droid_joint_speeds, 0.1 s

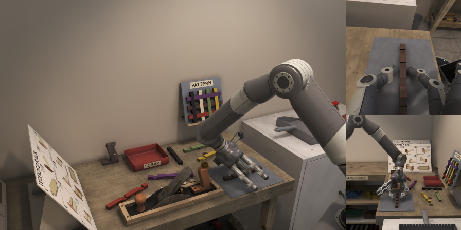R joints -1 40 0 100 163 -80 71, 541 -154 34, -29 -60 -75, -92 40 4, 24, tips 0 -25 176, 30 126 156, 0 22 178, -30 126 156. Torso joints 718. Base. Camera -20 894 793, 62 -67 -41, -73 -68 1

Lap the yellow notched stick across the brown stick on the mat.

[0.01, -0.10, 0.01, -0.01, 0.06, -0.12, -0.03, 0.85, 0.000, 0.000, 0.000, 0.000, 0.000, 0.000, 0.000, 0.000, 0.000, 0.000, 0.000, 0.000, -0.001, 0.000, 0.000, 0.00]
